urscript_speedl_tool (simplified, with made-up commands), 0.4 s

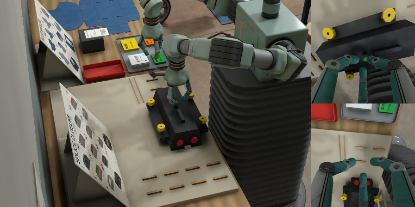R -39 1125 1754, 0 100 0, 99 0 -17, 36, tips 0 -26 146, 23 13 146, -22 14 147. L 52 1134 1444, 0 100 0, -49 0 87, 22, tips 0 19 146, 17 -9 146, -16 -10 146. Base. Camera 1291, -2 62 78, 100 2 0

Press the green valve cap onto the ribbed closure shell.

right: speedl(in_tool([-0.001, 0.000, 0.000, 0.00, 0.00, 0.00]), a=5)
right: rq_move(190)
right: set_thumb([0.000, 0.000, 0.000])
right: set_index([0.000, 0.000, 0.000])
right: set_middle([0.000, 0.000, 0.000])
left: speedl(in_tool([0.062, -0.213, -0.017, 0.00, 0.00, -0.03]), a=5)
left: rq_move(211)
left: set_thumb([0.000, 0.000, 0.000])
left: set_index([0.002, -0.003, 0.001])
left: set_middle([0.000, 0.000, 0.000])
set_base([0.000, 0.000, 0.000])
